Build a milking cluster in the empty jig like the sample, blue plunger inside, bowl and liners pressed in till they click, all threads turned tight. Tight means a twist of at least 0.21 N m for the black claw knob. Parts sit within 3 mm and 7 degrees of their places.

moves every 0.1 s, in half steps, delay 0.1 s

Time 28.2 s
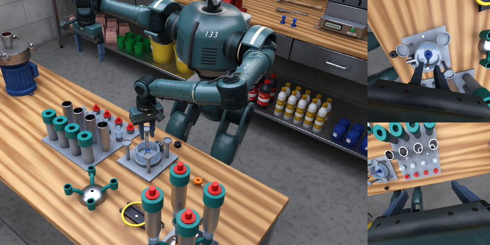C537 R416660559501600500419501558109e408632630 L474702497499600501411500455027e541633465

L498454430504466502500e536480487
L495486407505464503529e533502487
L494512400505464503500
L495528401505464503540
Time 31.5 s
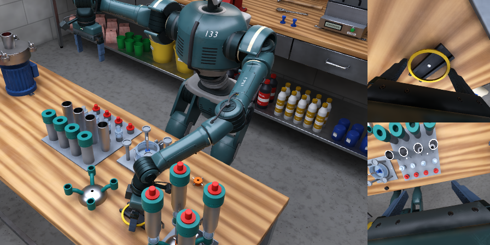C537 R416660559501600500419500558109e408632630 L470736433483599501487499401101e541658467

L500500500500500500497
hold
L500500500500500500497
hold
hold
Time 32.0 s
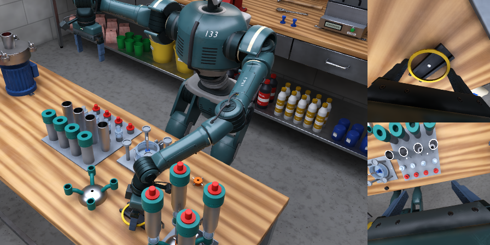C537 R416660559501600500419501558109e408632630 L470736433483599501487499401097e541658467

hold
L499474506500496500500
L500448513500490500500
L502428532500482500500
L504420553502476499500
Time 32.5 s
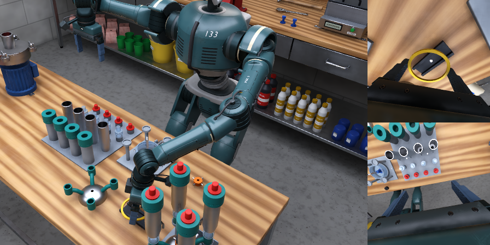C537 R416660559501600500419501558109e408632630 L470726436483599500495499400097e546651464

L504420566502474499500
L505426573500474500500e530438486
L505432580501472502500e522444490
L504438584503472500500
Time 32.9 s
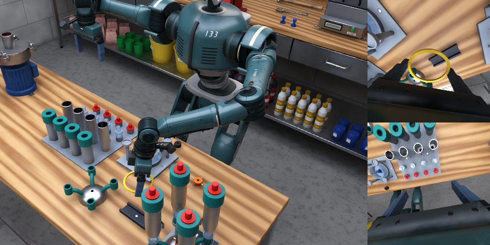C537 R416660559501600500419501558109e408632630 L471712450483598497512499401097e552641461

L504446589502472499500
L505452593502472499500
L504460597500472500500
L505468599500474500500
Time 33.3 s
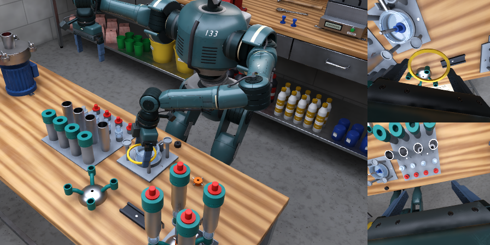C537 R416660559501600500419500558109e408631630 L472699472483598493536499407097e553631461

L506484603502474499500
L506502600502472499500e461482516
L504530589502472499500
L504556572502474499500
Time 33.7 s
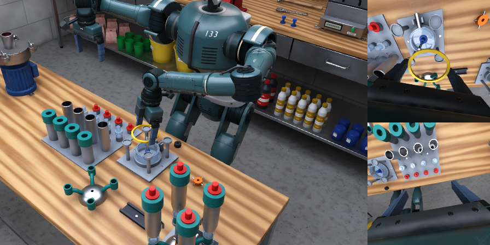C537 R416660560501600500419500558109e408632630 L474700493485598489554499416097e545628464

L503570542501482502500
L501572514501490502500
L500566503
L498556501
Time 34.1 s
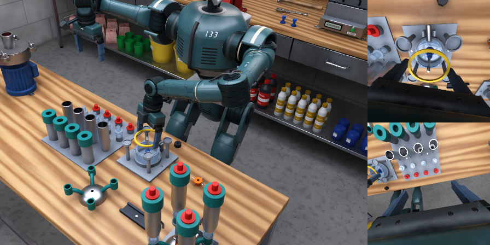C537 R416660559501600500419500558109e408632630 L474715499486598489561500421097e540636465

L501534502
hold
hold
hold
L499506496499500498500
